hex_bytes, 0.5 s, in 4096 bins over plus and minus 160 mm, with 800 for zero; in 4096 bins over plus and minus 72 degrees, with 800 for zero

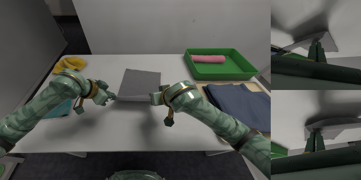R 103 409 276, -11 82 56, -98 -1 -19, 5. L -107 409 285, 43 82 37, -64 -1 77, 2. Base. Head 0 52. Camera 512, 0 79 61, 100 0 0

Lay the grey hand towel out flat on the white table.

C0088C90B7FF8A380CF1EB3C5D69928018A6807FFF800800800800800
